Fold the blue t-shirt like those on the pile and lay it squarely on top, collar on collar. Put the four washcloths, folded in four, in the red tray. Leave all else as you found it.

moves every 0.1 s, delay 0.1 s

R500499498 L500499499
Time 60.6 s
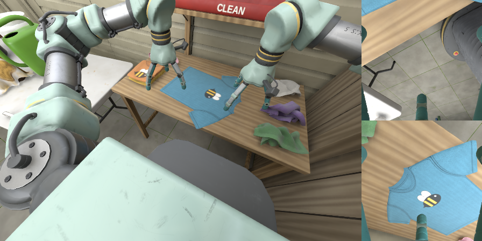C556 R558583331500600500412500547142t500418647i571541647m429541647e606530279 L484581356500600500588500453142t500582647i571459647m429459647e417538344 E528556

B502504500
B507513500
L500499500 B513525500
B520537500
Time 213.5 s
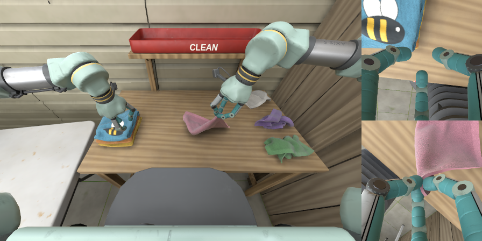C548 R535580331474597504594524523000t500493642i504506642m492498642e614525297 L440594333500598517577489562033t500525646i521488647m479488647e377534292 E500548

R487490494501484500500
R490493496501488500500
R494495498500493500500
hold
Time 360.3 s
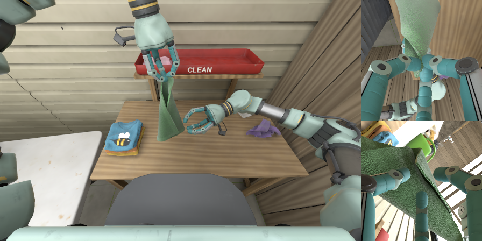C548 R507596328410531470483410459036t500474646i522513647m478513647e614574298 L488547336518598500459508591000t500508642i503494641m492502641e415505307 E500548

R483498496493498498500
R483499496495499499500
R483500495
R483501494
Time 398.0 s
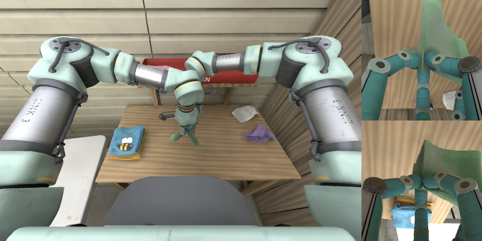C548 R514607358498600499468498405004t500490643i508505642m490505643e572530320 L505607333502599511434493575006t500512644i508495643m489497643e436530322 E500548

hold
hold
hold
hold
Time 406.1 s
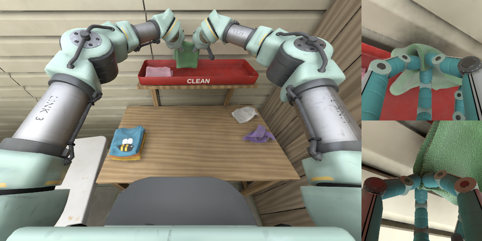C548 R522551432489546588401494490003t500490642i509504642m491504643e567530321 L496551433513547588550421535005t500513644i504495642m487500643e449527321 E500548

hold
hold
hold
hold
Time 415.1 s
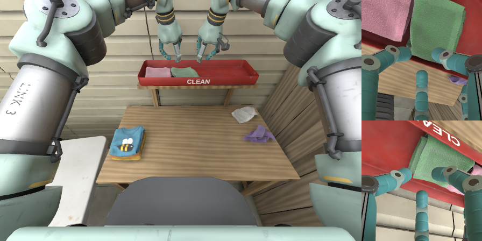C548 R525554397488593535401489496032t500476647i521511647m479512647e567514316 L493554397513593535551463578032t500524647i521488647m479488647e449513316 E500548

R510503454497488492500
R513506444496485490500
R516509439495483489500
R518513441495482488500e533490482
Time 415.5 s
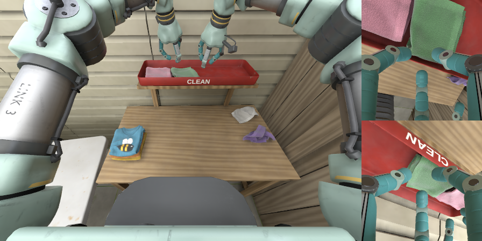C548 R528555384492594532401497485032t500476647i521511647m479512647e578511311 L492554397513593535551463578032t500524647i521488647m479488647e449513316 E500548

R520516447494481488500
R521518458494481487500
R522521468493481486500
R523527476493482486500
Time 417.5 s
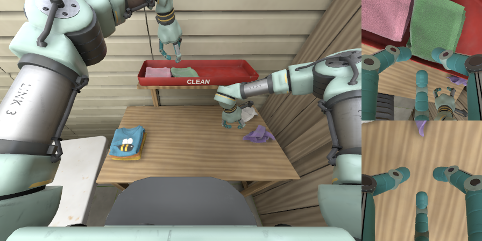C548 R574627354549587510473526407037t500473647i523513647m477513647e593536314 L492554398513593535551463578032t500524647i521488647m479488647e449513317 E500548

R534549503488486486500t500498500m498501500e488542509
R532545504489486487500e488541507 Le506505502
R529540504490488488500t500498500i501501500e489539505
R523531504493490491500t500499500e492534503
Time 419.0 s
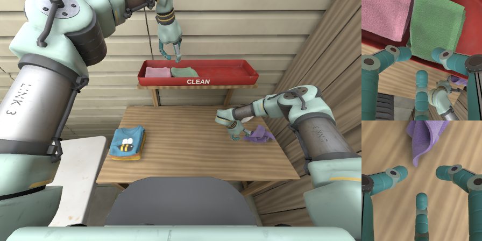C548 R593652357567574508503508400043t500470647i526515647m475515647e589558317 L492554398513593535551463578032t500524647i521488647m479488647e449513317 E500548

R499498499
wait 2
R501499499
R503501500
R507504500
R509506500
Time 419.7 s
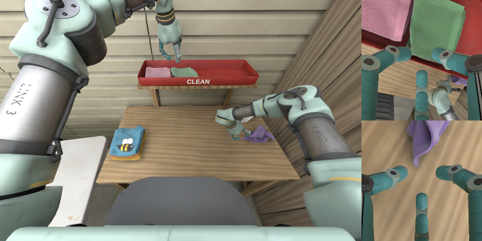C548 R593652358567574508503508400043t500470647i526515647m475515647e589558317 L492554398513593535551463578032t500524647i521488647m479488647e449513317 E500548

R512509500
R513510501
R514511501
R514512501
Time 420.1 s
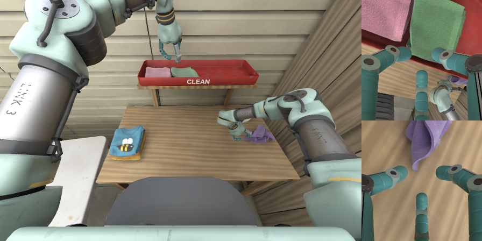C548 R597656358567574508503508400043t500470647i526515647m475515647e590561316 L492554398513593535551463578032t500524647i521488647m479488647e449513317 E500548

R514512500
R514512501
R514513501
R514513500
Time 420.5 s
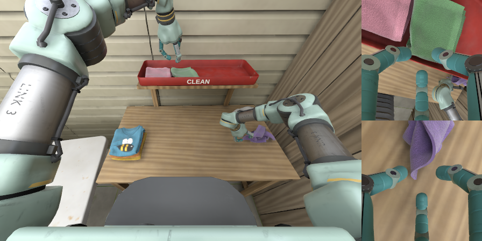C548 R601660359566574508503508400043t500470647i526515647m475515647e592565315 L492554398513593535551463578032t500524647i521488647m479488647e449513317 E500548

R512512500
R510511500
R508508500
R505506500
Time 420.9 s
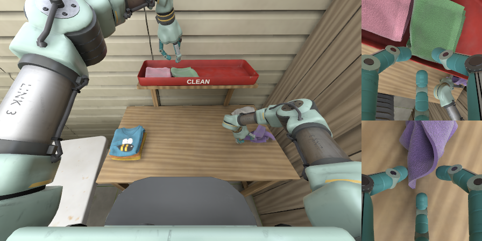C548 R606665359567574508503508400043t500470647i526515647m475515647e592569314 L492554398513593535551463578032t500524647i521488647m479488647e449513317 E500548

R503502499
hold
hold
R499499500t500505500i495497500m504497500
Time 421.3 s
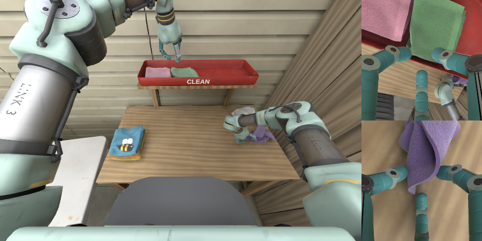C548 R607666359567574508503508400043t500470647i526515647m475514647e593570313 L492554398513593535551463578032t500524647i521488647m479488647e449513317 E500548

Rt500510500i491495500m509495500
R499499501t500512500i489493500m511494500
R499499501t500504499i494496498m506497498
R499499502t500517492i479487488m521488488
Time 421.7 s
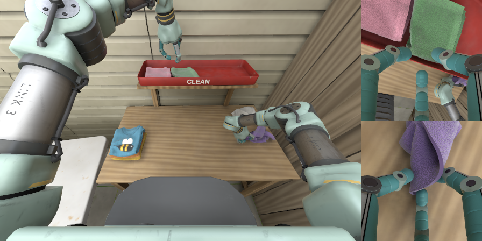C548 R607667360566574508503508400023t500480647i517510647m483510647e592571313 L492554398513593535551463578032t500524647i521488647m479488647e449513317 E500548

Rt500528484i467481474m533481474
Rt500531480i465480468m535480468
R499499499t500524483i472484474m529483473
Rt500523484
Rm528482474
hold
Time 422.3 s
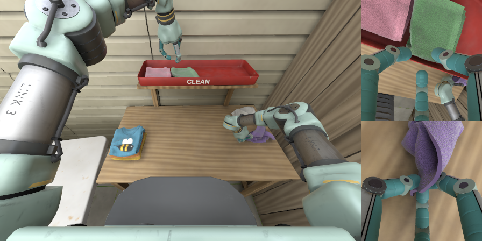C548 R607667361566574508503508400001t500490642i506504641m493505641e592571314 L492554398513593535551463578032t500524647i521488647m479488647e449513317 E500548

hold
R498493498 L496499492499498499500
R495488497500500502500 L493499486499496498500
R492480496499500504500 L488499476497492495500
R488473495499501506500 L484499468496489493500
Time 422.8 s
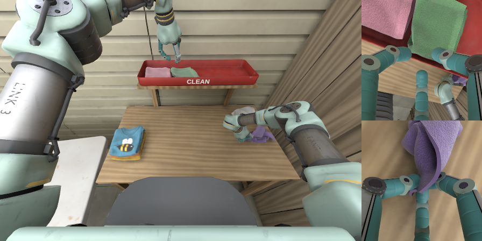C548 R606666360566575508503508400001t500490642i506504641m493505642e592570313 L491554395513593535548464580032t500524647i521488647m479488647e446513316 E500548

R483466494499501507500 L481499462494486491500
R480462492499501508500 L480499459493485490500e455491489
R477460491499500509500 L480501459492485489500e455495489
R475460489499500510500 L480502461492486488500
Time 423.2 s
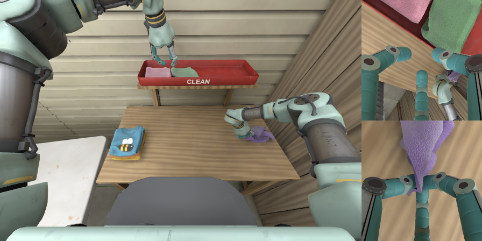C548 R601656359560580507502507400001t500490642i506504641m493505642e597562313 L486554384517593532532465588032t500524647i521488647m479488647e431509314 E500548

R473460488499500510500 L481506464492486487500
R471461486499500510500m529483473 L480508466492487486500
R470461485499500510500 L480511468491487486500
R469461485498501510500 L481513469491487486500
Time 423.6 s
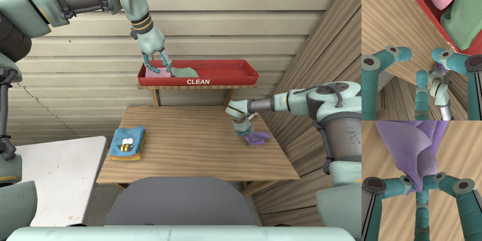C548 R593644355550586506501506400001t500490642i506504641m493505642e601551311 L481557373526593527513469594032t500524647i521488647m479488647e415510310 E500548

R468461484498501510500 L482515471491487486500
R467461484498500510500 L484517472492487486500
R467462484499500510500 L486518473492487486500
R467461485499500510500 L488519474492487486500
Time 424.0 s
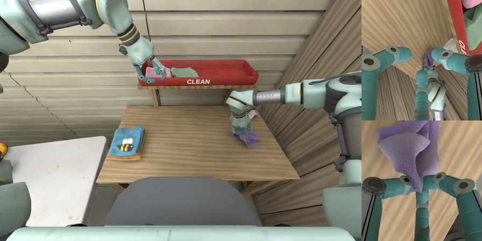C548 R582632351540591504500505400001t500490642i506504641m493505642e605543308 L475562364536590523495477597032t500524647i521488647m479488647e401516306 E500548

R469461486499500510500 L491519476491488486500
R470461487498500510500 L493519477489489486500
R470461488499500510500 L494521478488490486500
R470460488499500509500 L495522479487490486500
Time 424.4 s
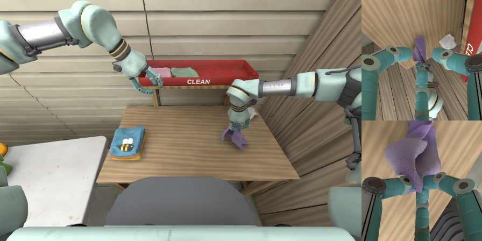C548 R572620347530595503500504400001t500490642i506504641m493505642e607537306 L473568357547586519479490597032t500524647i521488647m479488647e391524302 E500548

R470460489499500509500 L495525480487490485500
R470459489499500509500 L495526480487491485500
R470459489499500509500 L496528481487491485500
R471459489499500509500 L496530482487491485500
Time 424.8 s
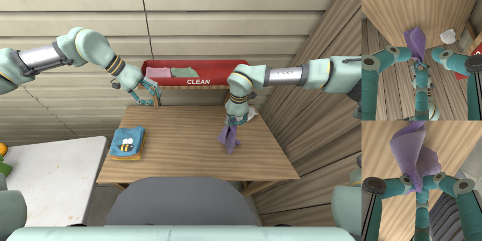C548 R562607343520598503499503400001t500490642i506504641m493505642e607531305 L472576350559580513468508595032t500524647i521488647m479488647e383534299 E500548

R471459489499500509500 L497531482487491485500
R471460489498500509500 L497533483487491485500
R471459490499500509500 L497533483487491485500
R471460490499500509500 L497533483487491485500
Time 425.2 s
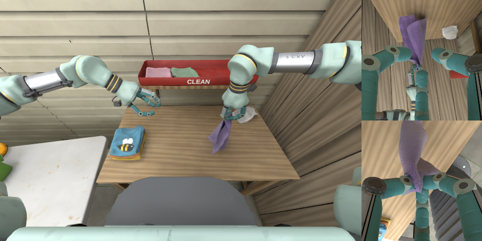C548 R552595340510599501499501400001t500490642i506504641m493505642e606525303 L471586345571570508462528588032t500524647i521488647m479488647e377545294 E500548

R471460490499500509500 L498534483487491485500
R471460490499500510500 L498534483487491485500
R471461490499500510500 L499533484487492485500
R472461490499500509500 L501533484486493485500t500501500i501499500m499499500
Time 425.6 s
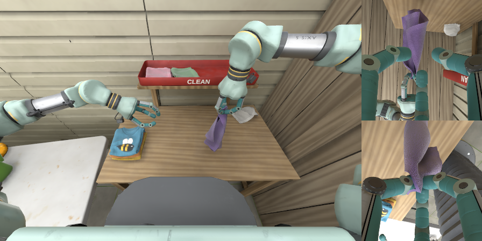C548 R542582337500600501499501400001t500490642i506504641m493505642e605521303 L470597340581559507460547579032t500524647i521488647m479488647e372557288 E500548

R472462490499500509500 L504532484485495484500
R472462490500500509500t500524484m529482473 L507532484485496483500t500502500
R474465490500500508500e489486500 L510531485486498484500
R476469491500500507500 L512528486487498486500
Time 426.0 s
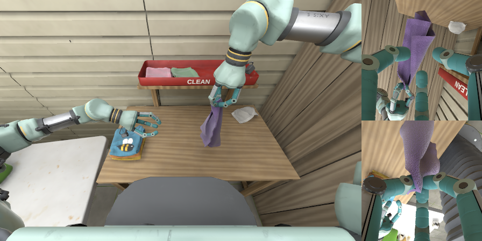C548 R533570335490599500499500400001t500490642i506504641m493505642e602517303 L472608335590544503466566567035t500525647i522487647m478487647e370568284 E500548

R481475493500500506500i472483474m529482472 L511522489490499488500
R486481494 L508516492492499491500
R493489496500500503500 L505509495
R497494497t500524483
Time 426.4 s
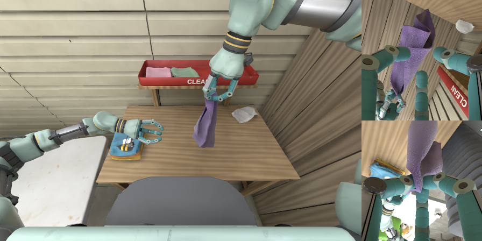C548 R526562333484599500499500400001t500490643i506504641m493505642e599513303 L475615332595532500474577558035t500526647i522487647m478487647e372578282 E500548

hold
hold
hold
hold
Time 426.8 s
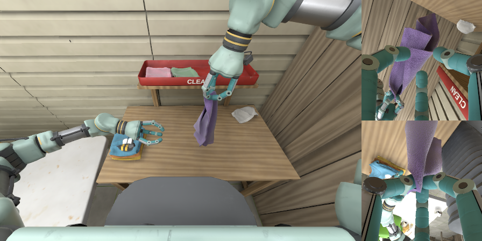C548 R526561333483599500499500400001t500490643i506504641m493505642e599513303 L475615332595531499475578558035t500526647i522487647m478487647e372580282 E500548

L501499499
R502500499 L502499500
hold
hold
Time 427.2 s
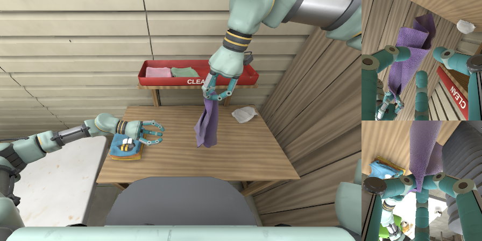C548 R526562333483599500499500400001t500490643i506504641m493505642e599513303 L476616332595531499475578558035t500526647i522487647m478487647e373580282 E500548

hold
hold
R501499498
hold
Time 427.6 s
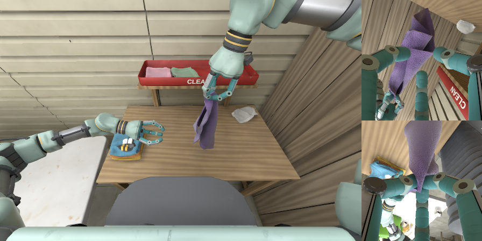C548 R526562333483599500499500400001t500490643i506504641m493505642e599513303 L476616332595531499475578558035t500526647i522487647m478487647e373580282 E500548

hold
hold
hold
hold
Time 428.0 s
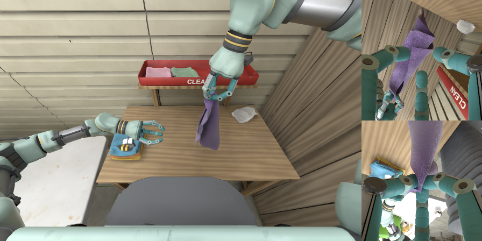C548 R526562333483599500499500400001t500490643i506504641m493505642e599513303 L476616332595531499475578558035t500526647i522487647m478487647e373580282 E500548

hold
hold
hold
hold
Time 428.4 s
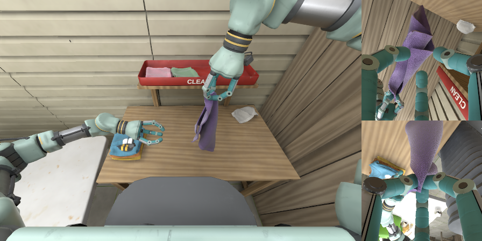C548 R526562333483599500499500400001t500490643i506504641m493505642e599513303 L476616332595531499475578558035t500526647i522487647m478487647e373580282 E500548

hold
hold
hold
hold
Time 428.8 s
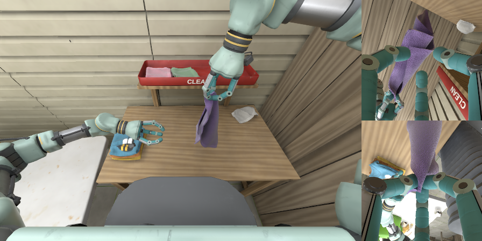C548 R526562333483599500499500400001t500490643i506504641m493505642e599513303 L476616332595531499475578558035t500526647i522487647m478487647e373580282 E500548

hold
hold
hold
hold
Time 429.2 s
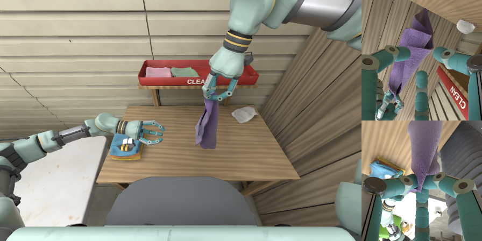C548 R526562333483599500499500400001t500490643i506504641m493505642e599513303 L476616332595531499475578558035t500526647i522487647m478487647e373580282 E500548

hold
hold
hold
hold
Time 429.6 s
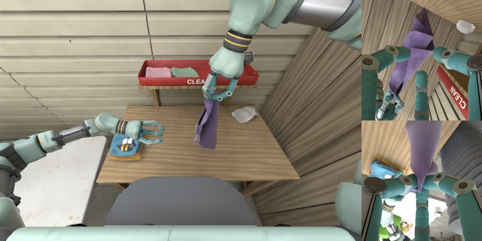C548 R526562333483599500499500400001t500490643i506504641m493505642e599513303 L476616332595531499475578558035t500526647i522487647m478487647e373580282 E500548

R501499499500502500500
R501499499500504500500 L502499499
R501499500499507500500 L503499498
R501498500498510500500 L505499498499500500500
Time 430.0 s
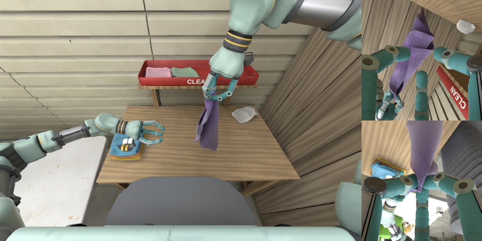C548 R526562333483599500497500400001t500490643i506504641m493505642e599513303 L476616332595531499475578558035t500526647i522487647m478487647e373580282 E500548

R501498500498513500500 L506499498
R500499500498514500500 L506500498
R500499500498515500500 L506500497
R500499500497516500500 L506500497
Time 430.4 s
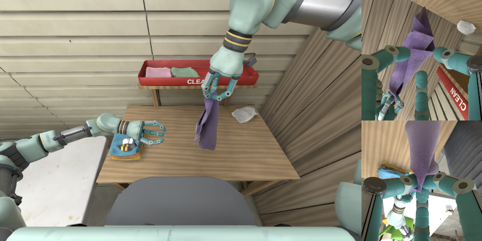C548 R526562333483599500483497401001t500490643i506504641m493505642e599513303 L477616332595531499475578557035t500526647i522487647m478487647e373580283 E500548

R501499501497517500500 L507500497499500500500
R501499501497517500500 L507500497
R501499501497516500500 L507500497
R500499500497516500500 L506500497499499500500
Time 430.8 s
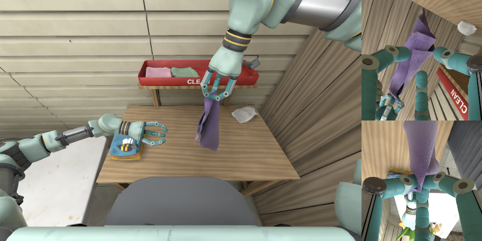C548 R526562334483599500465494407001t500490643i506504641m494505642e599513303 L479616331595531499475579556035t500526647i522487647m478487647e374581283 E500548

R500498500498516500500 L506500498
R500498500498517500500 L506500497
R501498501498517500500 L506500497499500500500
R501499501497516500500 L506500497
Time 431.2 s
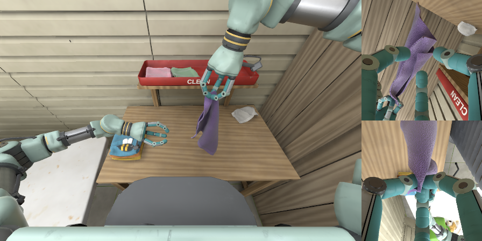C548 R526562334483599500449491415001t500490643i506504641m494505642e599513304 L481617330595531499475579555035t500526647i522487647m478487647e375581284 E500548

R501499501497516501500 L506500498e504498506
R500499501497516501500 L507500498
R500499501498517500500 L507499498499500500500
R501499501498517500500 L507500497
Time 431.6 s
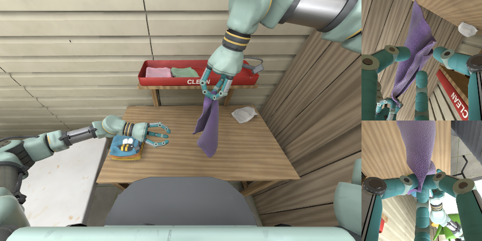C548 R526562335483598500434488426001t500490643i506504641m494505642e599514304 L483617330595531499475580555035t500526647i522487647m478487647e375581285 E500548

R501499500497516500500 L506499497
R501499500497516500500 L506500497
R500498500497515500500 L506499498499499500500
R500498500498514500500 L505500498
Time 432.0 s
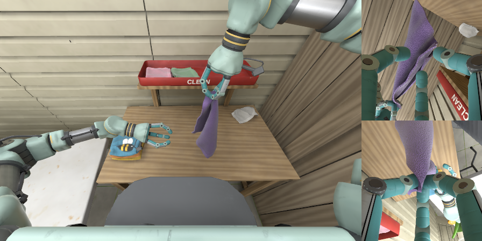C548 R526562336483599500422486439001t500490643i506504641m494505642e598514304 L485618329595531499475580554035t500526647i522487647m478487647e376581286 E500548

R500499500498511500500 L504499498
R501499500499508500500 L503499498
hold
hold
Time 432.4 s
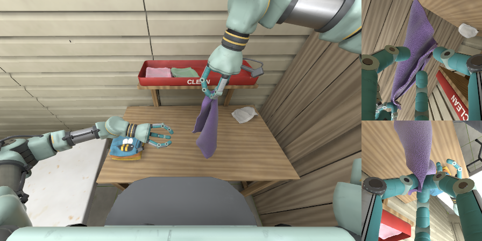C548 R526562336483599500415485450001t500490643i507504641m495505642e598514304 L486618329595531499474581553035t500526647i522487647m478487647e377581287 E500548

R501499498500501500500
L501499499
hold
hold
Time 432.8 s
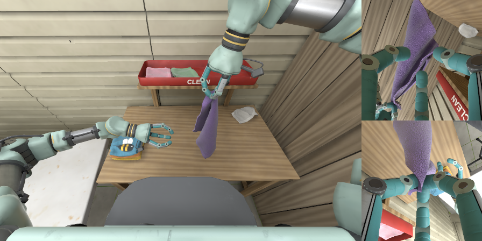C548 R526562336483599500414485451001t500490643i507504641m495505642e598514304 L486618329595531499474581553035t500526647i522487647m478487647e377581287 E500548

hold
hold
hold
hold
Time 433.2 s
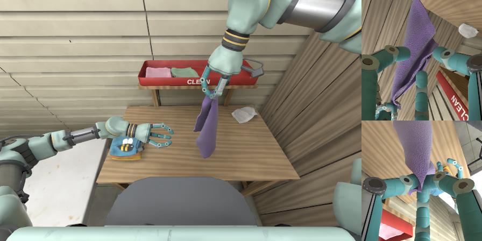C548 R526562336483599500414485451001t500490643i507504641m495505642e598514304 L486618329595531499474581553035t500526647i522487647m478487647e377582287 E500548

hold
hold
hold
hold
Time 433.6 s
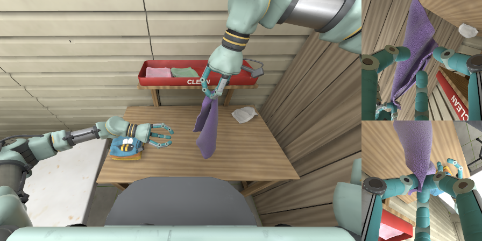C548 R526562336483599500414485451001t500490643i507504641m495505642e598514304 L486618329595531499474581553035t500526647i522487647m478487647e377582287 E500548

hold
hold
hold
hold
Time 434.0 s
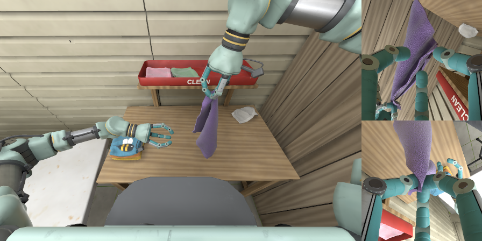C548 R526562336483599500414485451001t500490643i507504641m495505642e598514304 L486618329595531499474581553035t500526647i522487647m478487647e377582287 E500548

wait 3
L501499499502501500500
L501499499505501501500
L502499500509502501500
L503498500513502501500
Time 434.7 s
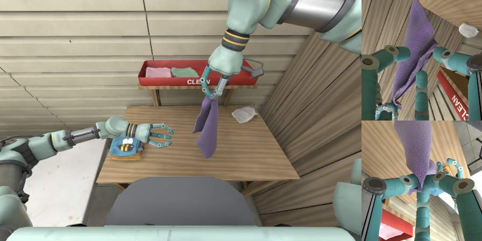C548 R526562336483599500414485451001t500490643i507504641m495505642e598514304 L486618329595531499475580555035t500526647i522487647m478487647e377582287 E500548

L504498501516502501500
L505498501519502501500
L506498502520503501500
L507498502521503501500
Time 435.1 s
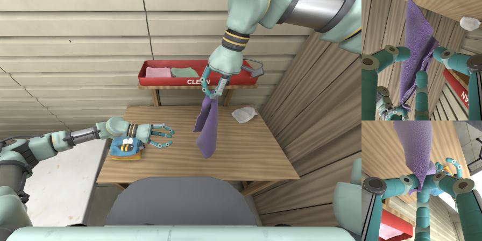C548 R526562336483599500414485451001t500490643i507504641m495505642e598514304 L487618330595532502475570567035t500526647i522487647m478487647e377582287 E500548

L508498502521503501500
L508499502521503502500
L509499502521503502500
L509499502521503502500
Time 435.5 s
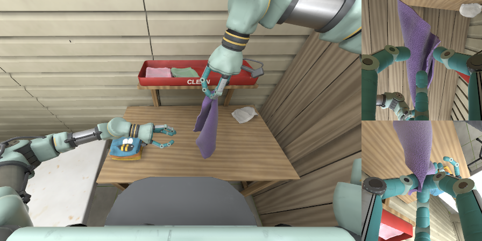C548 R526562336483599500414485451001t500490643i507504641m495505642e598514304 L489618331595532506477552582035t500526647i522487647m478487647e378583287 E500548

L510499502521503501500
L510498502521503501500
R500498499 L511498502521503501500
L512498502521503501500
